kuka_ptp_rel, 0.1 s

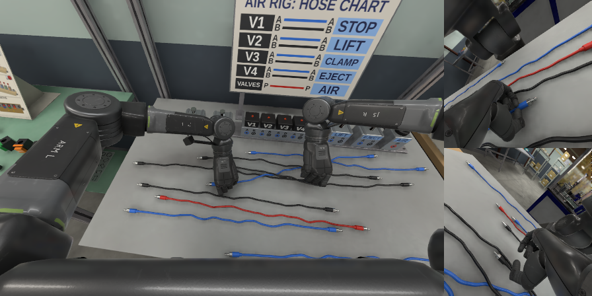R joints 97 51 -120 103 -66 93 40, 317 -294 918, 0 0 -100, -100 -10 0, 9, tips 17 30 106, 18 64 108, 6 43 74, -10 40 66, -22 39 60. L joints 81 12 -109 86 -60 76 72, 308 4 855, 0 0 -100, 99 12 0, 0, tips 18 -37 105, 19 -53 107, 6 -43 72, -10 -40 64, -21 -39 57. Torso joints 346. Base. Head 0 54. Camera 70 -2 1427, 58 0 -82, 0 -100 0

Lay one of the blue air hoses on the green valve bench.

R: GRIP(8.4)
L: PTP_REL {A1 0.67, A2 0.29, A3 0.33, A4 0.89, A5 0.35, A6 0.24, A7 0.62}
L: GRIP(0.2)
L: SET_middle({middle_x 0.0, middle_y 0.0, middle_z -1.3})
L: SET_ring({ring_x 0.0, ring_y 0.0, ring_z -1.3})
L: SET_little({little_x 0.0, little_y -1.0, little_z -1.2})
